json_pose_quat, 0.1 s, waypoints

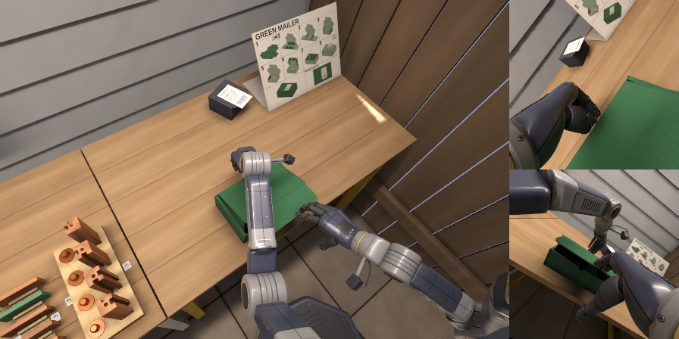R 380 -2 135, 36 22 -91, 88 25 41, 96, tips 16 -11 124, 21 103 125, 4 104 126, -12 104 121, -28 101 104. L 651 68 74, -3 1 -100, -98 21 4, 0, tips 11 -46 120, 18 -49 124, 3 -50 125, -13 -51 122, -28 -53 110. Base. Camera 228 298 896, 44 -26 -86, -40 -91 7
{"right": {"position": [0.380, -0.002, 0.135], "rotation": [0.082, 0.580, 0.786, 0.197], "gripper": 0.096, "thumb": [0.016, -0.011, 0.124], "index": [0.021, 0.103, 0.125], "middle": [0.004, 0.104, 0.126], "ring": [-0.012, 0.104, 0.121], "little": [-0.028, 0.101, 0.104]}, "left": {"position": [0.651, 0.068, 0.074], "rotation": [0.011, 0.627, -0.779, -0.014], "gripper": 0.000, "thumb": [0.011, -0.046, 0.120], "index": [0.018, -0.049, 0.124], "middle": [0.003, -0.050, 0.125], "ring": [-0.013, -0.051, 0.122], "little": [-0.028, -0.053, 0.110]}, "base": [0.000, 0.000, 0.000]}

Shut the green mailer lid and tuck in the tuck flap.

{"right": {"position": [0.363, -0.004, 0.133], "rotation": [0.035, 0.595, 0.790, 0.145]}, "left": {"rotation": [0.012, 0.628, -0.778, -0.015], "thumb": [0.016, -0.065, 0.109], "index": [0.021, -0.036, 0.119], "middle": [0.004, -0.044, 0.122], "little": [-0.028, -0.054, 0.110]}}
